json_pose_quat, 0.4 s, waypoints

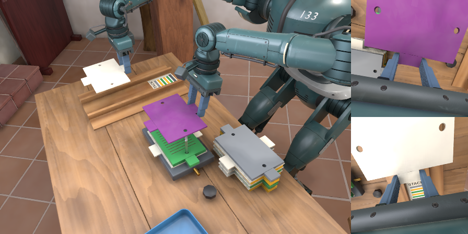R 574 -271 132, 1 -1 -100, -1 -100 1, 41. L 483 45 132, 22 0 -98, -1 -100 0, 42. Base. Camera 800 568 671, -32 -66 -68, -87 48 -7
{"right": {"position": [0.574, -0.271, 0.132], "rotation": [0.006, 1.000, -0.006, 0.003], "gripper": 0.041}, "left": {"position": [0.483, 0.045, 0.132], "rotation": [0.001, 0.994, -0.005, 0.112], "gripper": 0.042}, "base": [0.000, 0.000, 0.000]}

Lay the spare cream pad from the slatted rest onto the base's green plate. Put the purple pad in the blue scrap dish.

{"right": {"position": [0.551, -0.189, 0.152], "rotation": [0.006, 1.000, -0.005, 0.003], "gripper": 0.036}, "left": {"position": [0.508, 0.089, 0.172], "rotation": [0.001, 0.994, -0.005, 0.113], "gripper": 0.037}}
